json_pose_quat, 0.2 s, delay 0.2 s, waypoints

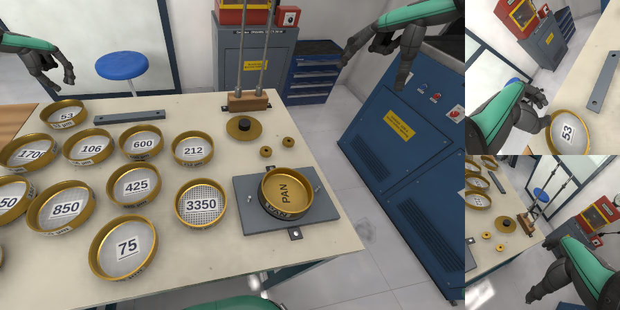R 514 -367 998, -1 -1 -100, 87 48 -1, 96, tips 15 -12 123, 24 105 124, 6 106 125, -10 40 66, -21 39 60. L 736 334 886, 1 -2 -100, -86 50 -1, 20, tips 15 -30 124, 24 -64 125, 7 -64 125, -10 -40 66, -21 -39 59. Base. Camera 192 -16 1182, 62 -15 -77, -18 -98 5
{"right": {"position": [0.514, -0.367, 0.998], "rotation": [0.002, -0.508, -0.862, 0.005], "gripper": 0.096, "thumb": [0.015, -0.012, 0.123], "index": [0.024, 0.105, 0.124], "middle": [0.006, 0.106, 0.125], "ring": [-0.010, 0.040, 0.066], "little": [-0.021, 0.039, 0.060]}, "left": {"position": [0.736, 0.334, 0.886], "rotation": [0.001, 0.498, -0.867, 0.009], "gripper": 0.020, "thumb": [0.015, -0.030, 0.124], "index": [0.024, -0.064, 0.125], "middle": [0.007, -0.064, 0.125], "ring": [-0.010, -0.040, 0.066], "little": [-0.021, -0.039, 0.059]}, "base": [0.000, 0.000, 0.000]}

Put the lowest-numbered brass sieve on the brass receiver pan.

{"right": {"position": [0.514, -0.367, 0.997], "middle": [0.005, 0.106, 0.125], "ring": [-0.010, 0.041, 0.066], "little": [-0.021, 0.038, 0.062]}, "left": {"position": [0.737, 0.335, 0.880], "rotation": [-0.003, 0.499, -0.867, 0.007], "gripper": 0.019, "thumb": [0.016, -0.030, 0.125], "index": [0.024, -0.063, 0.125], "ring": [-0.010, -0.040, 0.065], "little": [-0.021, -0.040, 0.059]}, "base": [0.000, 0.000, 0.001]}
